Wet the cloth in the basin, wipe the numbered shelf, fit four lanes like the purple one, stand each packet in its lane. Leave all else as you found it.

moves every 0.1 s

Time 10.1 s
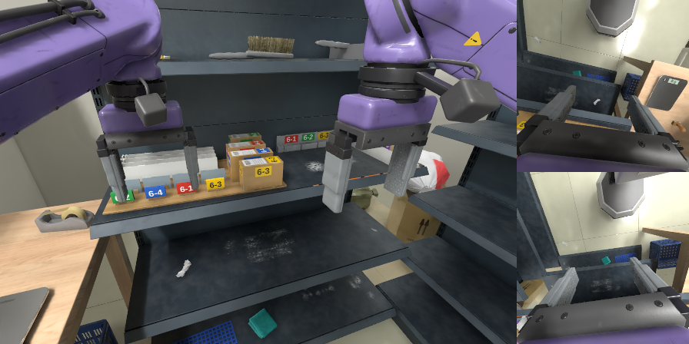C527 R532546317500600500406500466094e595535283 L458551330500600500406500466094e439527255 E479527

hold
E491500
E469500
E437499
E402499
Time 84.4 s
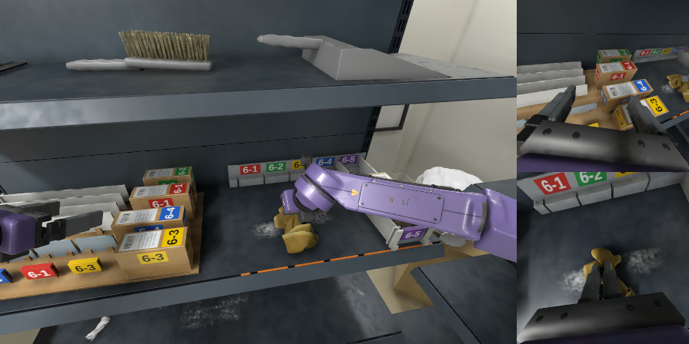C535 R520616368490582556599500516009e595563292 L408584335523552582596500473094e365574214 E500534

R497521516
R498515511
hold
hold
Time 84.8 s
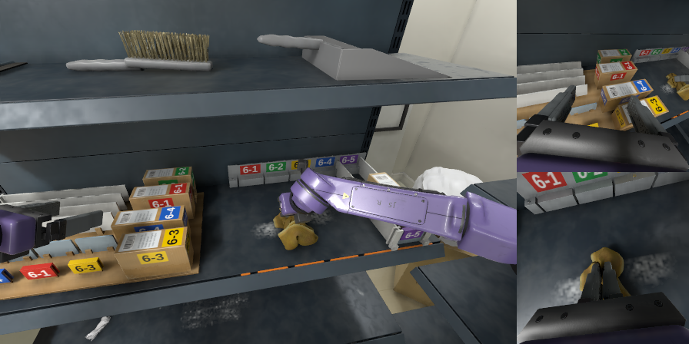C535 R519621372490582557599500517009e593565294 L408584335523552582596500473094e365574214 E500534

hold
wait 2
R498502501
R488502499
R475502496
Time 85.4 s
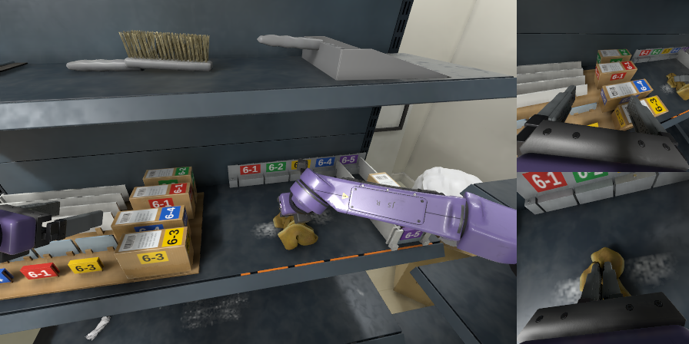C535 R518621372490582557599500517009e593566294 L408584335523552583596500473094e365574214 E500534

R460502494
R449501491
R443501491
R442501491
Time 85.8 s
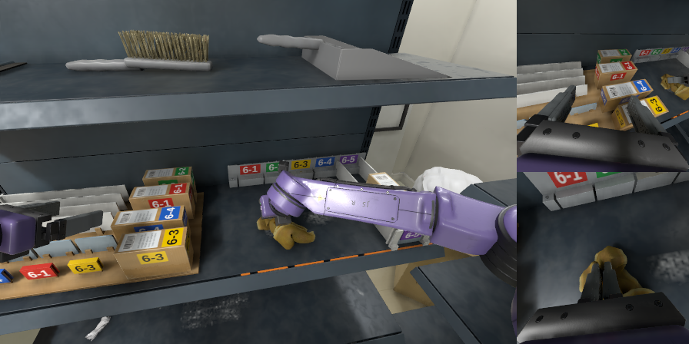C535 R505621370491582557599500516009e583564298 L408584335523552583596500473094e365574214 E500534

R447501487
R456501480
R473501470
R492501463
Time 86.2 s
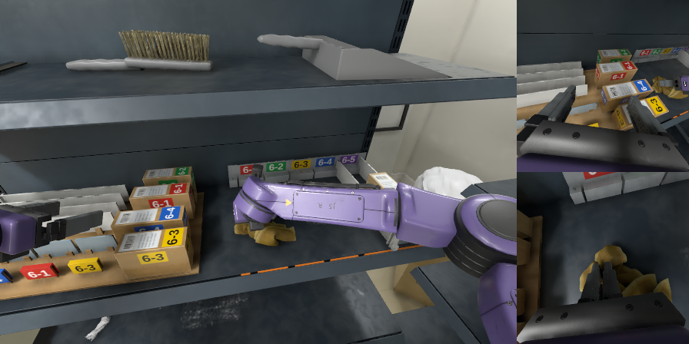C535 R491621365491582557599500516009e573563301 L408584335523552582596500473094e365574214 E500534

R512501467
R529501478
R542501492
R550501503
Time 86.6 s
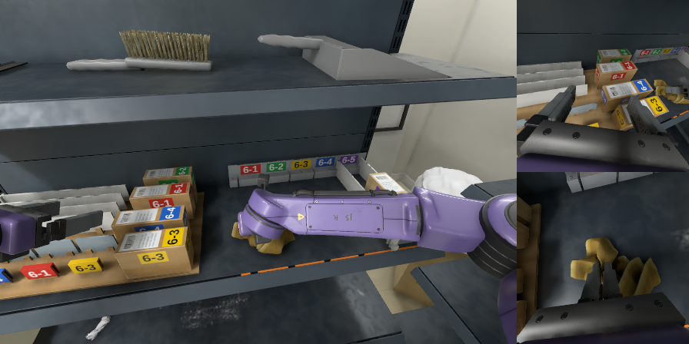C535 R497621357490582557599500517009e581562299 L408584335523552582596500473094e365574214 E500534

R556501508
R558500510e546508479
R559500513e543510478
R558500518
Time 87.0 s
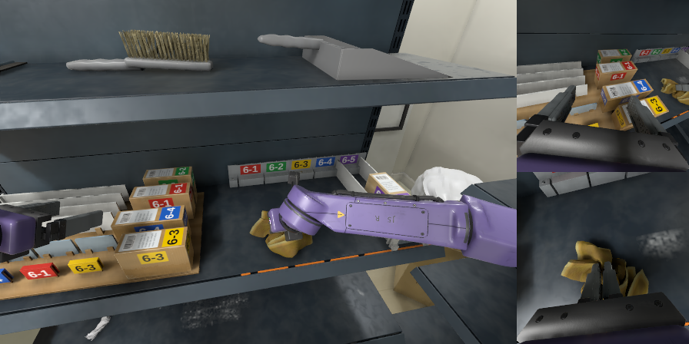C535 R514621360490582557599500517009e595563292 L408584335523552582596500473094e365574214 E500534

R555500524
R553500529
R551500532
R551500534
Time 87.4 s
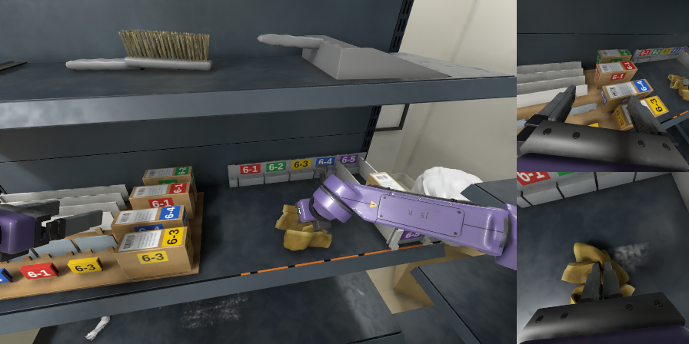C535 R531621368490582556599500517009e603566287 L408584335523552582596500473094e365574214 E500534

R551500533
R550500533
R543500534
R532500533
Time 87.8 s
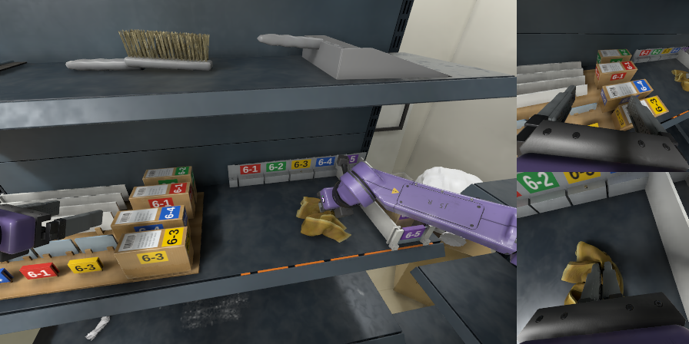C535 R547621378490582556599501517009e607568284 L408584335523552582596500473094e365574214 E500534

R505500520
R478500505
R456499493
R446499489
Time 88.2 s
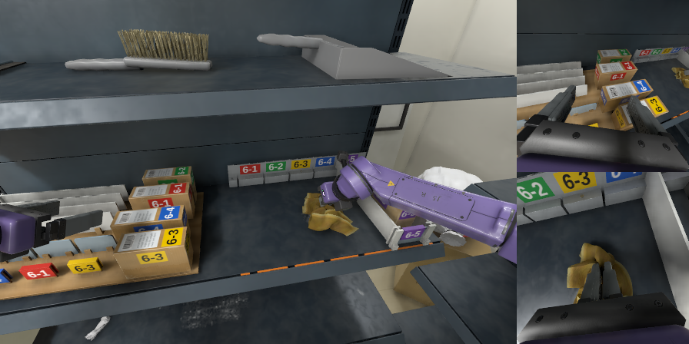C535 R545621382490582557599500516009e603568287 L408584335523552582596500473094e364574214 E500534

R445499489
R449500489
R462500480
R477500470
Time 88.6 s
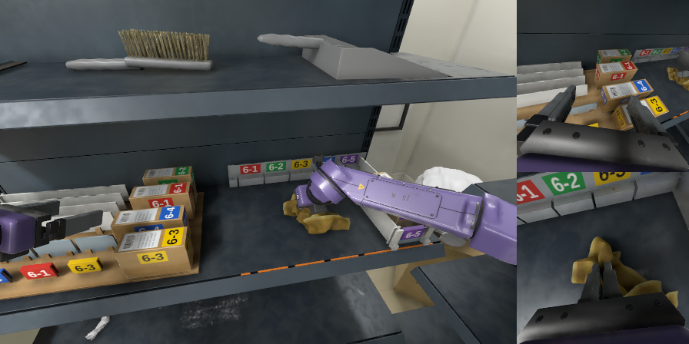C535 R529621379491582557599500516009e596566292 L408584335523552582596500473094e365574214 E500534

R498500464
R516500467
R532500480
R542501495
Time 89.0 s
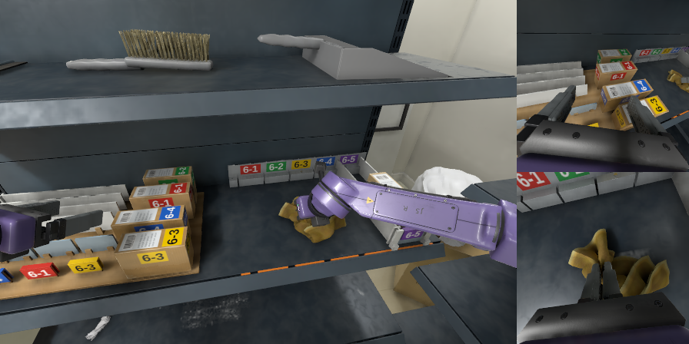C535 R530621369490581557599500517009e602565287 L408584335523552582596500473094e365574214 E500534

R550501506
R555501511
R555501511
R552500509
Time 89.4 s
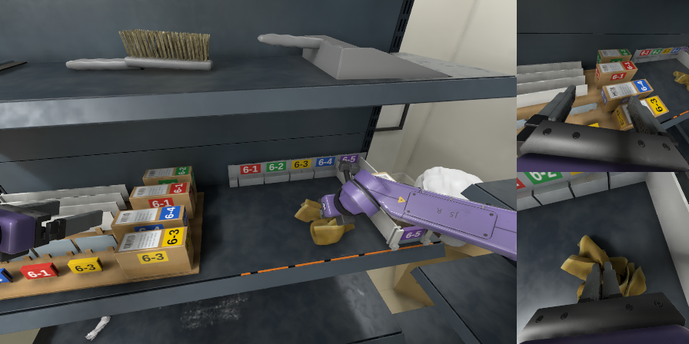C535 R546621371490582557599500517009e611567280 L408584335523552582596500473094e365574214 E500534

R540491507e515506484
R528479505
R515469503
R505463500
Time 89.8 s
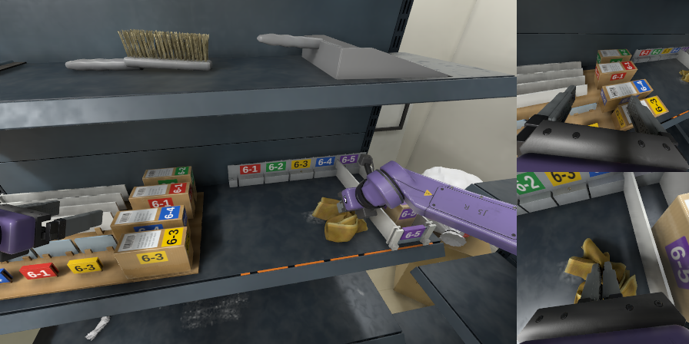C535 R557616373490582557599500517009e614568275 L408584335523552582596500473094e364574214 E500534

R496460494504501500500
R488457488508502501500
R479454476512503501500
R472451466513503502500
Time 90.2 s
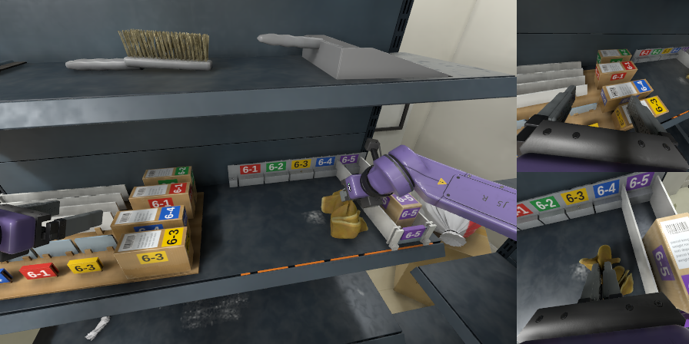C535 R555604370491578562599500515009e615564273 L408584335523552582596500473094e364574214 E500534

R465451458514503502500
R462452453514503502500
R460455450514503502500
R461457448515502502500
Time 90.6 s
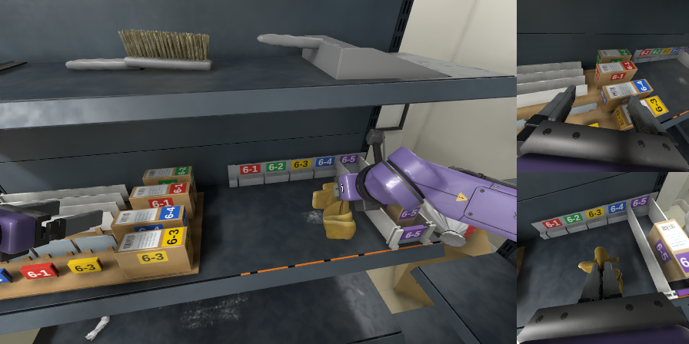C535 R543588356492567574599500511009e617560268 L408584335523552582596500473094e365574214 E500534

R462460448515502502500
R465462449515502502500
R471469456512502501500
R478477465510502501500
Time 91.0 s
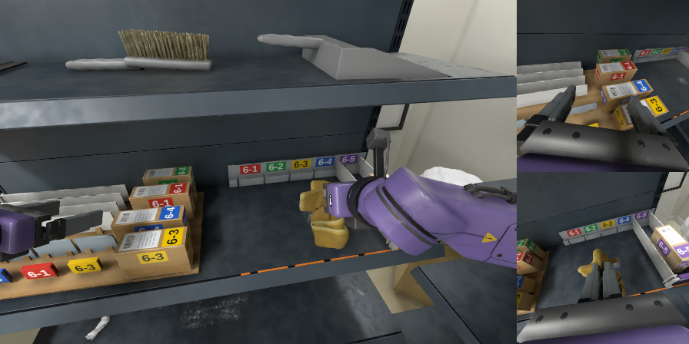C535 R532576341493554584600500509009e615553266 L408584335523552582596500473094e365574214 E500534

R487486478
hold
hold
hold
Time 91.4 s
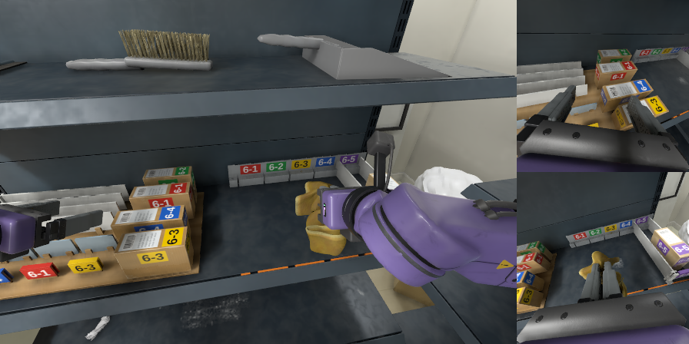C535 R529573335493550586600500508009e614550266 L408584335523552582596500473094e365574214 E500534

hold
hold
hold
hold
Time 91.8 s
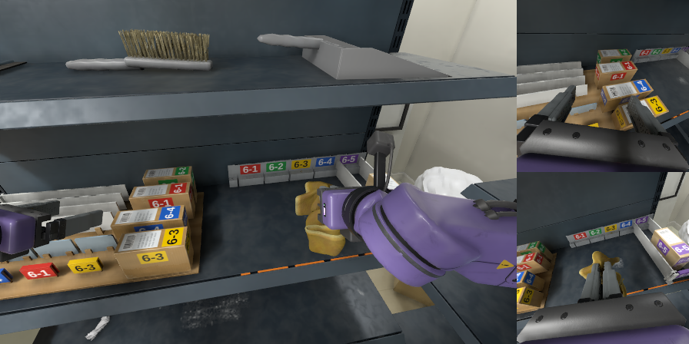C535 R529573335493550586600500508009e614550266 L408584335523552582596500473094e365574214 E500534

R500500500
hold
hold
hold
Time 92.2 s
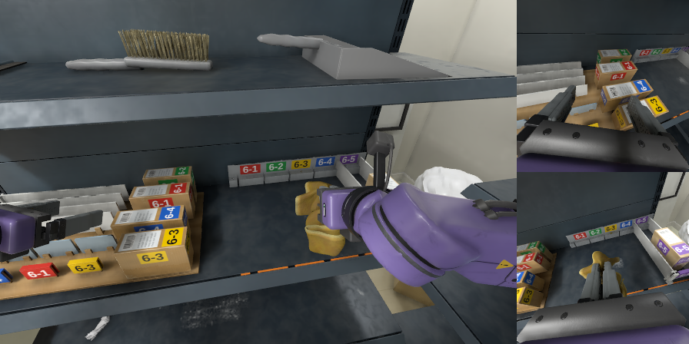C535 R529573335493550586600500508009e614550266 L408584335523552582596500473094e365574214 E500534

hold
hold
hold
hold
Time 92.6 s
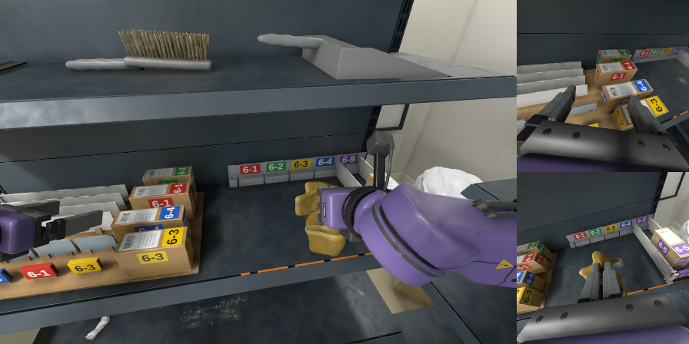C535 R529573335493550586600500508009e614550266 L408584335523552582596500473094e365574214 E500534

hold
hold
hold
hold
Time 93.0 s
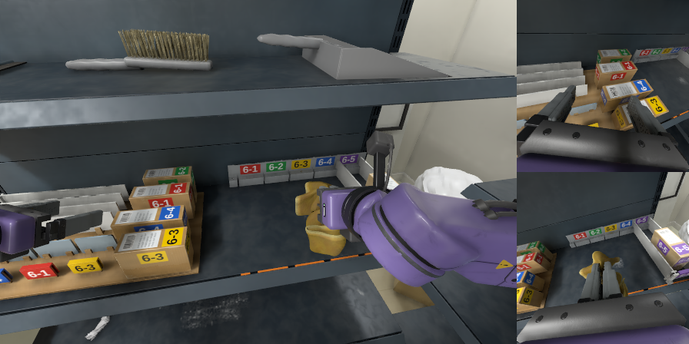C535 R529573335493550586600500508009e614550266 L408584335523552582596500473094e365574214 E500534

R504504508498500500500
R509510517495499500500
R518520529490499499500
R524528538487498499500
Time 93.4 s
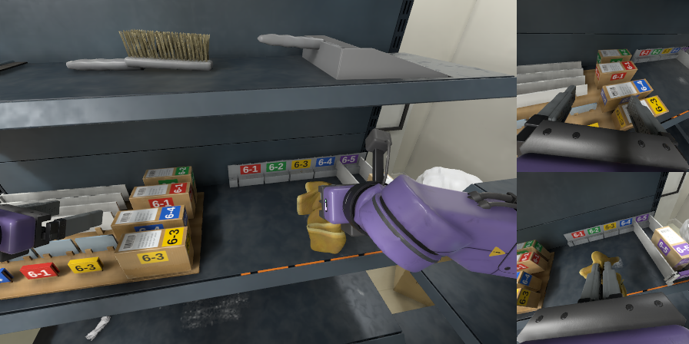C535 R531575339493554584600500509009e615552267 L408584335523552582596500473094e365574214 E500534

R530534544486498498500
R533537546485498498500e506522507
R535539545486498498500
R536541544486497498500
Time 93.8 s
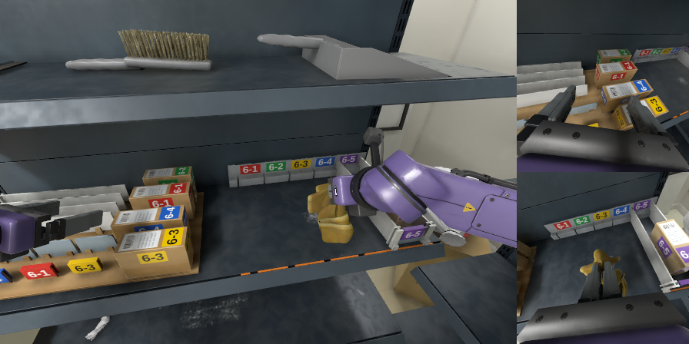C535 R540586353492567574599500511009e616558269 L408584335523552582596500473094e365574214 E500534

R535543544487497498500
R533544543487496498500
R527543540488496499500
R521541535489496499500
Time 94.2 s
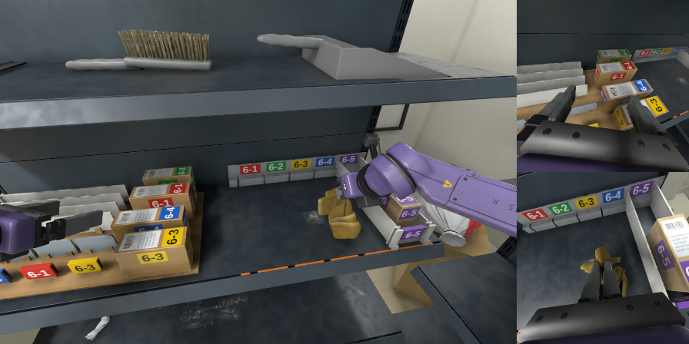C535 R551600367491577563599500514009e615563272 L408584335523552582596500473094e365574214 E500534

R512535529492497499500
R504529523
R499525520
R497523518
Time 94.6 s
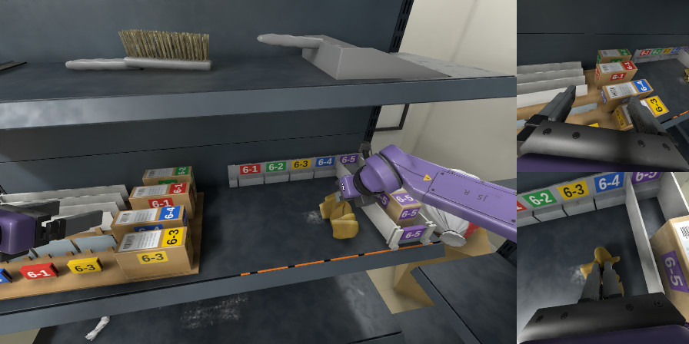C535 R554611375490582557599500517009e612565278 L408584335523552582596500473094e365574214 E500534

R496522518
R497522517
R497521516
R497519515
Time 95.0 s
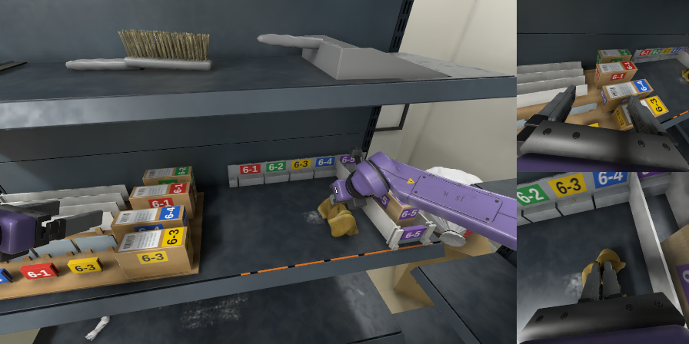C535 R553618381490582557599500517009e609567282 L408584335523552582596500473094e365574214 E500534

R498513510
R499508506
hold
hold
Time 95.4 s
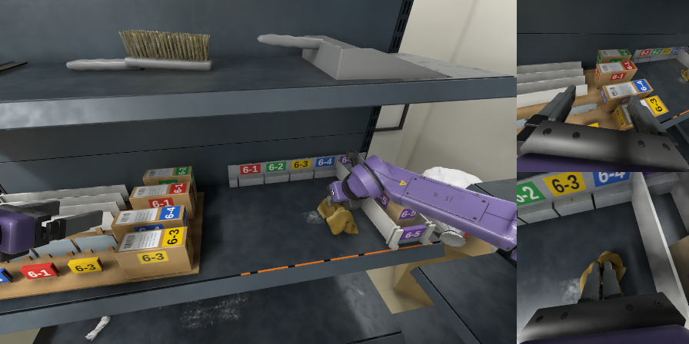C535 R553620383490582557599500517009e607569284 L408584335523552583596500473094e365574214 E500534

hold
R489502499
R476502497
R461502494
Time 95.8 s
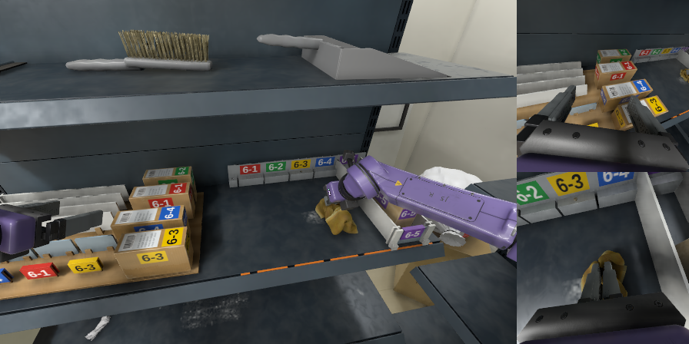C535 R549621383491581557599500516009e606568285 L408584335523552583596500473094e364574214 E500534

R450502491
R444502490
R443501490
R448501489
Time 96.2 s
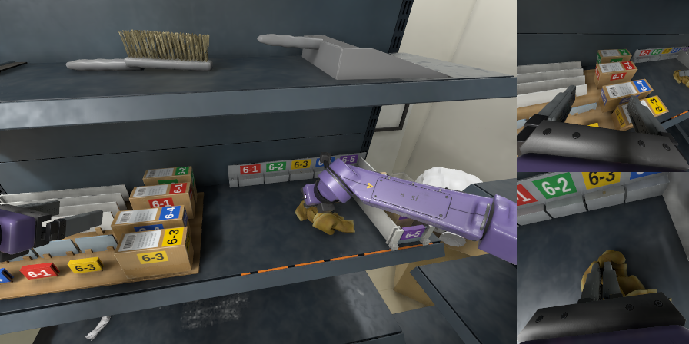C535 R533621380491581557599500516009e599566290 L408584335523552583596500473094e365574214 E500534

R455501484
R470501475
R486501466
R506501466
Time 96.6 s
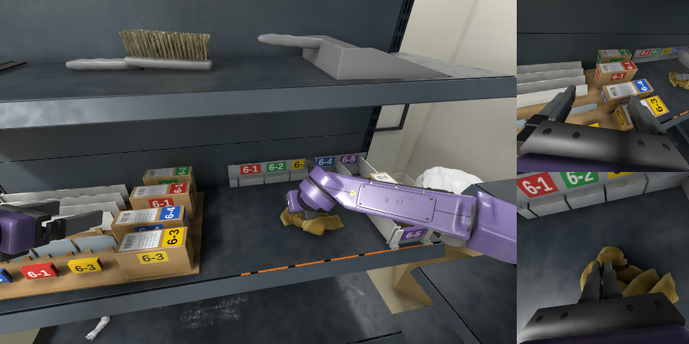C535 R524621373491581558599500517009e595564292 L409584335523552582596500473094e365574214 E500534

R523502472
R537501487
R545501500
R551501508e527510479
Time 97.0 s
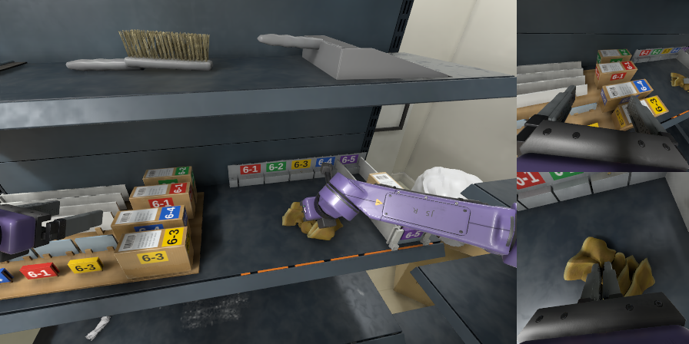C535 R534621369490582557599500517009e604565286 L408584335523552582596500473094e365574214 E500534

R554501510e526510478
R553501510e524512479
R548498508e519506481
R536489506e513503486
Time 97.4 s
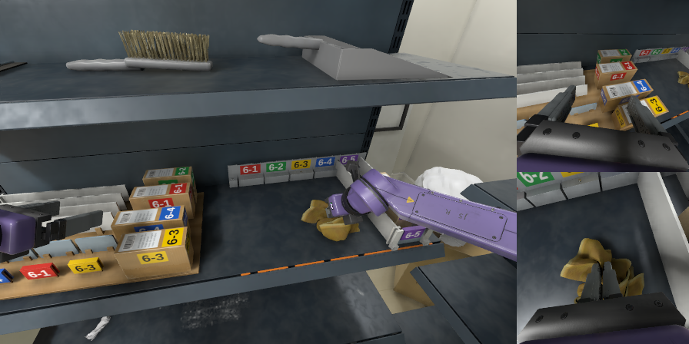C535 R550621372490582557599500517009e611568279 L408584335523552582596500473094e364574214 E500534

R523477504
R511468502
R503463500
R495461494503500500500
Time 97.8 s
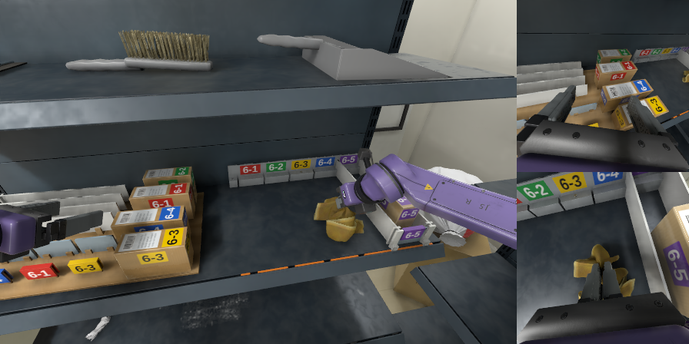C535 R555612372490582557599500516009e614566276 L408584335523552582596500473094e365574214 E500534

R489458487508501501500
R480455476512502502500
R474452466514503502500
R468452458514503502500
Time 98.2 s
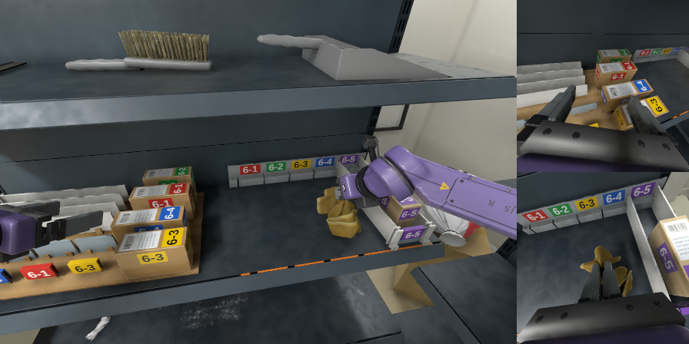C535 R548598365491574567599500514009e615563272 L408584335523552582596500473094e364574214 E500534

R465453453514503502500
R465456451514503502500
R465457449514503502500
R466460448514503502500
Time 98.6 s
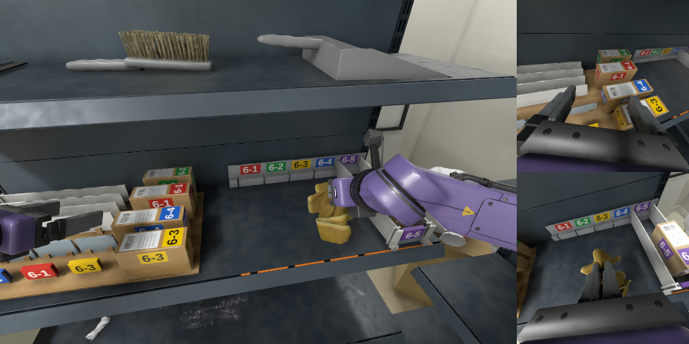C535 R538584350492563578599500511009e616558268 L408584335523552582596500473094e365574214 E500534

R468463450514502502500
R474470457513502501500
R481477466510502501500
R489486479
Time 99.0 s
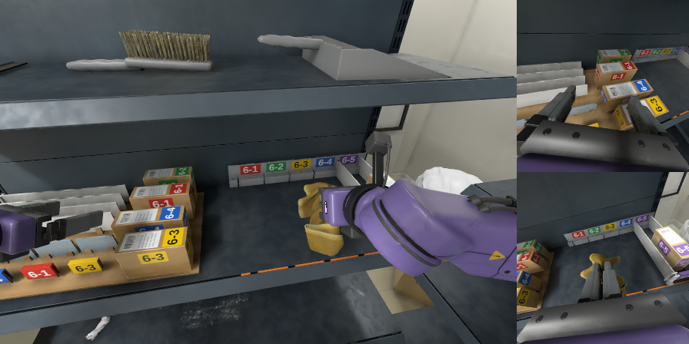C535 R530574337493551586600500508009e614552266 L408584335523552582596500473094e365574214 E500534

hold
R498498497501500500500
hold
hold
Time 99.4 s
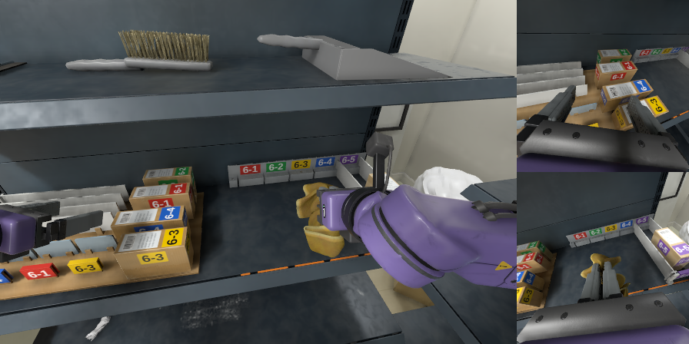C535 R529573335493550586600500508009e614550266 L408584335523552582596500473094e365574214 E500534

hold
hold
hold
hold
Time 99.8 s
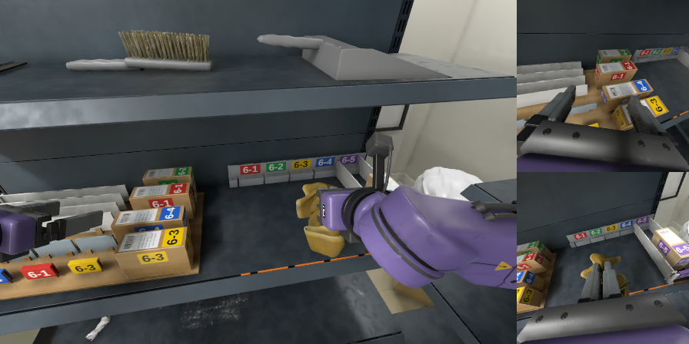C535 R528573335493550586600500508009e614550266 L408584335523552582596500473094e365574214 E500534

hold
hold
hold
hold
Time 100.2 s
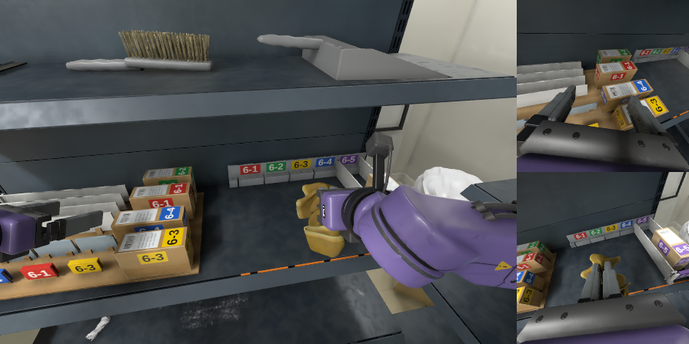C535 R529573335493550586600500508009e614550266 L408584335523552582596500473094e365574214 E500534

hold
hold
hold
hold
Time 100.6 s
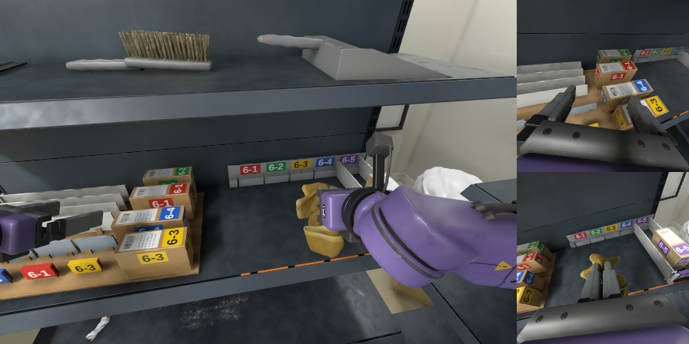C535 R529573335493550586600500508009e614550266 L408584335523552582596500473094e365574214 E500534

hold
hold
B500500495
B500500488
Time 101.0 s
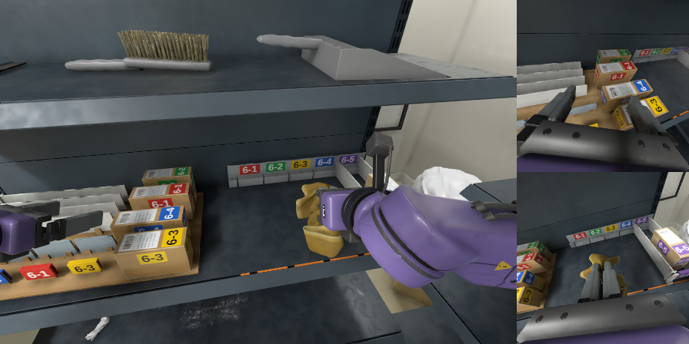C535 R529573335493550586600500508009e614550267 L408584335523552582596500473094e365574213 E500534

B500500479
R502500500 B500500471
B500500462
R502500499500501500500 L501500501 B500500455
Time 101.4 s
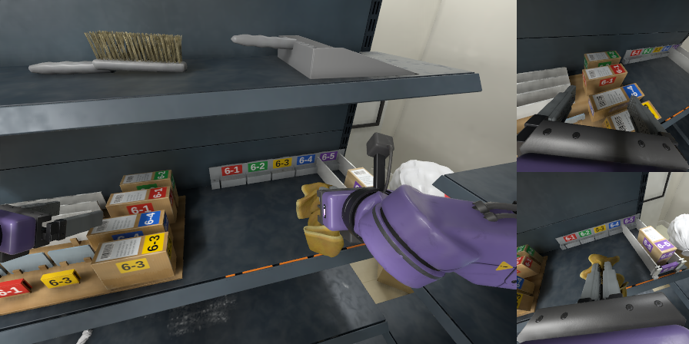C535 R529573335493550586600500508009e613550268 L408584335523552582596500473094e365574212 E500534

B500500448
B500500442
L501500500 B500500435
B500500430
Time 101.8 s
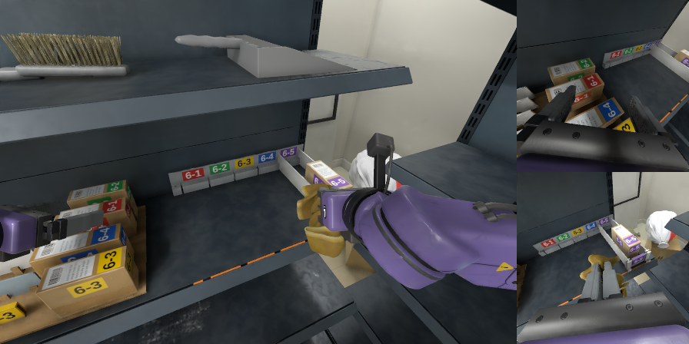C535 R529573335493550586600500508009e613550269 L409584335523552582596500473094e365574211 E500534

L502499500 B500500425
R501499500 B500500421
B500500417
B500500414
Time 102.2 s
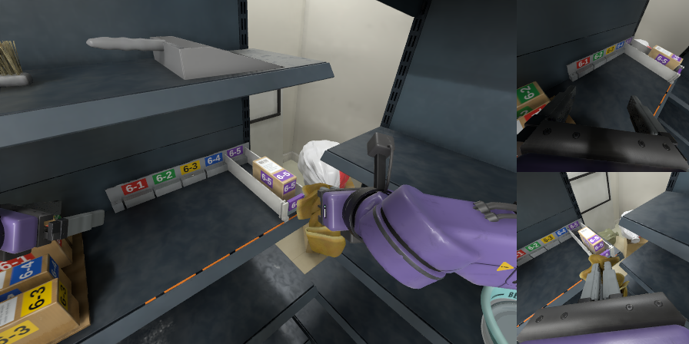C535 R529573335493550586600500508009e612550269 L409584335523552582596500473094e365574210 E500534

B500500412
R501500499 B500500410
B500500410
B500500410
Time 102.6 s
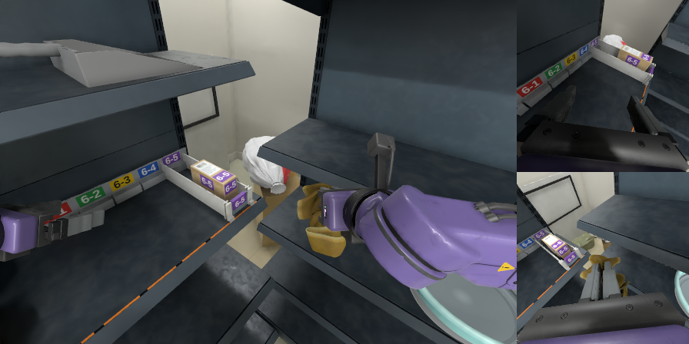C535 R529573335493550586600500508009e612550269 L409584335523552582596500473094e364574210 E500534

B500500411
B500500412
B500500415
B500500418
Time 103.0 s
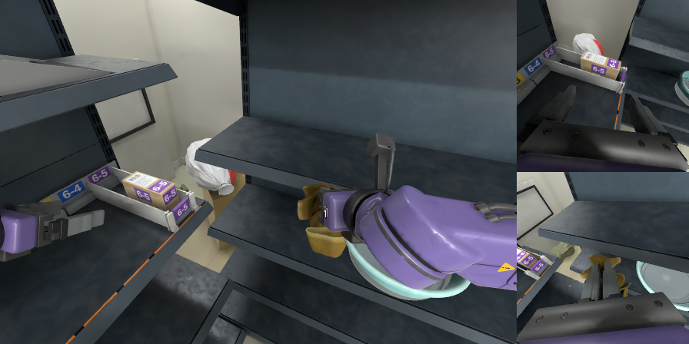C535 R529573335493550586600500508008e613550269 L409584335523552582596500473094e364574211 E500534

B500500422
R500499500 B500500427
B500500433
B500500439
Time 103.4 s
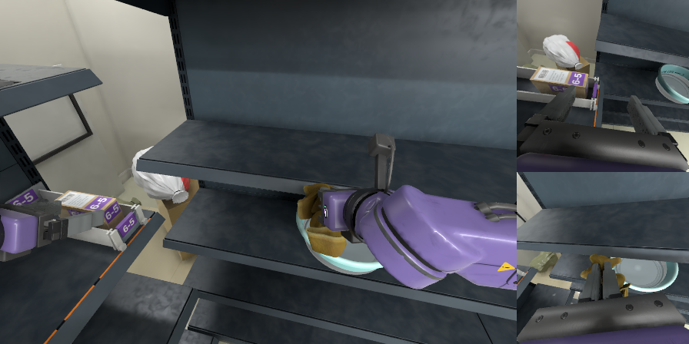C535 R529573335493550586600500508008e613550268 L409584335523552582596500473094e364574211 E500534

L499500499 B500500445
B500500451
B500500458
R499500500 B500500466
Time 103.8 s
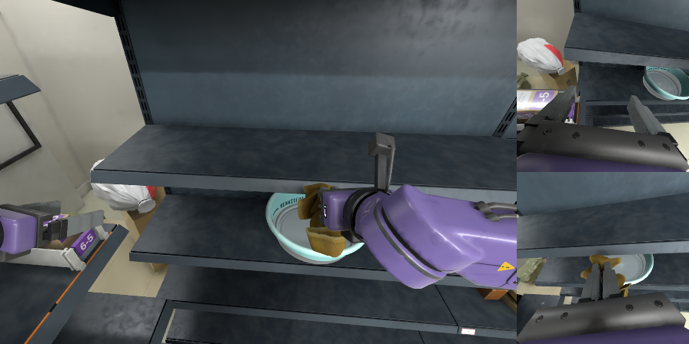C535 R529573335493550586600500508008e613550267 L409584335523552582596500473094e364574213 E500534

B500500475
L499500499 B500500483
R499499500 L498500499 B500500491
R499499500
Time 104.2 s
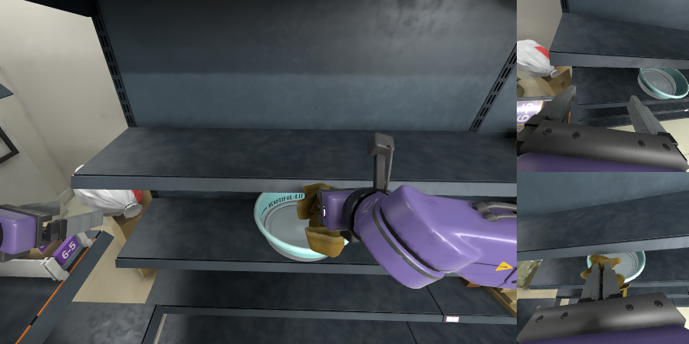C535 R529573335493550586600500508008e614550266 L409584335523552582596500473094e364574214 E500534

hold
hold
hold
hold
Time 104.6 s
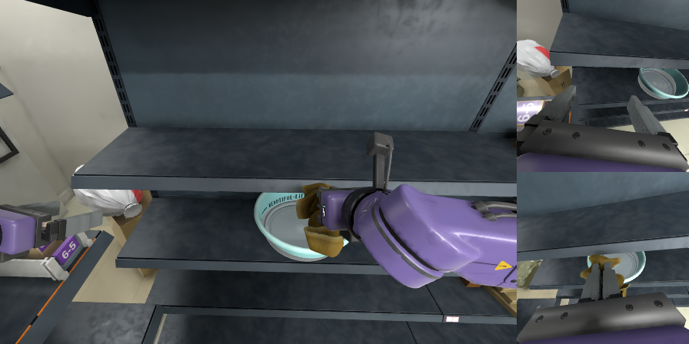C535 R529573335493550586600500508008e614550266 L408584335523552582596500473094e365574214 E500534

hold
hold
R507507507499503500500
R516515515498505500500
